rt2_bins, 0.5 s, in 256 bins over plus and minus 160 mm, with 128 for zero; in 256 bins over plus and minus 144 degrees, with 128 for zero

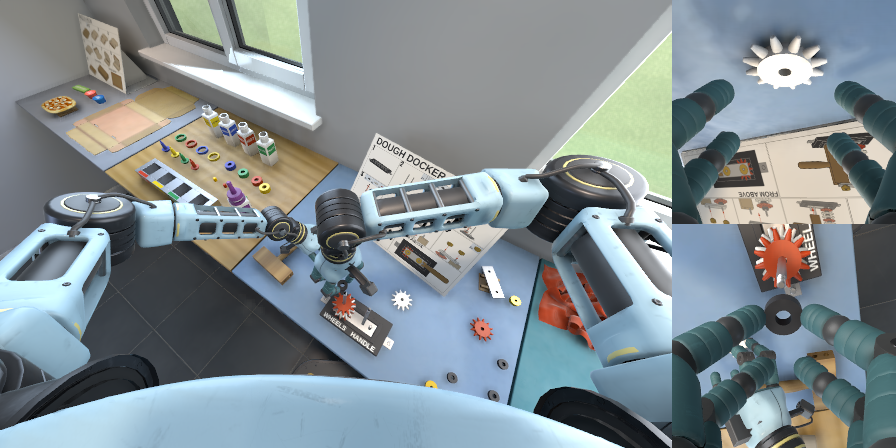R 318 15 212, 1 1 -100, -69 72 0, 19, tips 18 -18 130, 19 17 131, -19 14 130, -19 -14 130. L 474 50 54, 17 -55 -82, 96 29 0, 58, tips 18 37 131, 19 -37 131, -19 -37 131, -19 37 131. Base. Camera 126 6 703, 56 4 -83, 6 -100 0

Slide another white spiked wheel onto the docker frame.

0 124 124 111 128 128 128 244 128 128 128 128 128 128 128 128 128 128 128 128 128 128 128 128 128 128 124 128 128 128 128 128 128 128 128 128 128 128 128 128 128 128
